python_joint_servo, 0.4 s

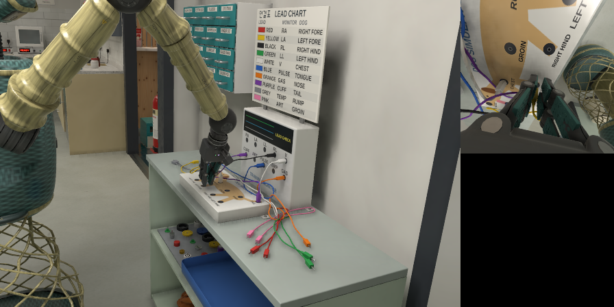R joints 149 30 2 115 -9 -38 -92, 636 -298 841, -3 38 -93, -100 5 6, 11. Torso joints 495. Base. Camera 55 -1498 1328, 47 84 -29, 88 -48 4
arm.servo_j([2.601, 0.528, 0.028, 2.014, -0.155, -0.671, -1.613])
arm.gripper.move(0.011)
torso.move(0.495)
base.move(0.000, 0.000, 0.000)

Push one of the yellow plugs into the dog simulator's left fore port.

arm.servo_j([2.594, 0.529, 0.029, 2.013, -0.157, -0.666, -1.614])
arm.gripper.move(0.000)
